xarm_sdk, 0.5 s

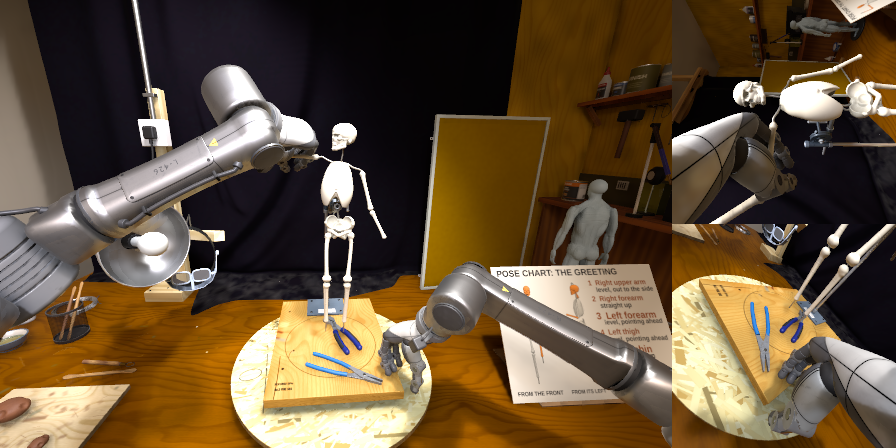R 611 -137 86, -8 -5 -100, 85 52 -9, 49, tips 13 18 134, 25 82 135, 7 84 135, -11 84 131. L 774 98 512, 79 25 -56, -45 85 -26, 11, tips 16 -34 135, 23 -57 133, 6 -65 135, -11 -66 131. Base. Head 0 15. Camera 143 2 543, 97 0 -26, 0 -100 0
right.set_servo_cartesian([610.9, -136.9, 86.0, -174.8, 0.0, 121.5])
right.set_gripper_position(398)
right.move_thumb(13.3, 18.3, 133.9)
right.move_index(24.9, 82.2, 135.4)
right.move_middle(6.6, 83.9, 135.4)
right.move_ring(-11.2, 84.4, 131.4)
left.set_servo_cartesian([774.5, 97.8, 512.5, -155.0, 51.5, -131.9])
left.set_gripper_position(89)
left.move_thumb(15.8, -34.3, 134.5)
left.move_index(23.3, -57.3, 132.5)
left.move_middle(6.3, -65.4, 135.4)
left.move_ring(-11.2, -66.2, 131.4)
base.move(0.0, 0.0, 0.0)
head.move(-0.1, 15.0)

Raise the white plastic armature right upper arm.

right.set_servo_cartesian([608.8, -142.6, 61.7, -171.0, 0.0, 120.7])
right.set_gripper_position(453)
right.move_thumb(13.1, 18.3, 133.9)
right.move_index(23.9, 98.2, 135.4)
right.move_middle(6.6, 81.5, 138.3)
right.move_ring(-11.3, 84.3, 131.3)
left.set_servo_cartesian([777.9, 94.5, 508.1, -162.1, 56.6, -143.6])
left.set_gripper_position(58)
left.move_thumb(16.3, -37.6, 134.1)
left.move_index(24.7, -55.6, 132.7)
left.move_ring(-11.2, -66.5, 131.3)
base.move(0.0, -0.1, 0.0)
